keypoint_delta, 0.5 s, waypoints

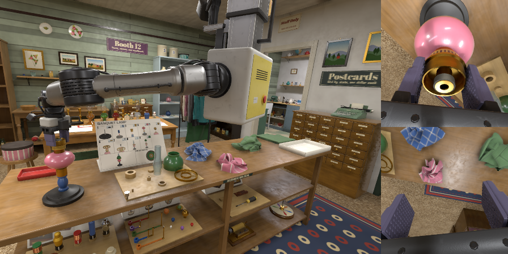R 186 -62 1401, 0 100 0, 58 0 81, 94. L -538 265 751, 0 100 0, 23 0 97, 52. Base. Camera 524, 1 23 97, 100 -6 0

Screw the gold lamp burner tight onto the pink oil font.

R501499500 L502501501503501513496501486 B500500500
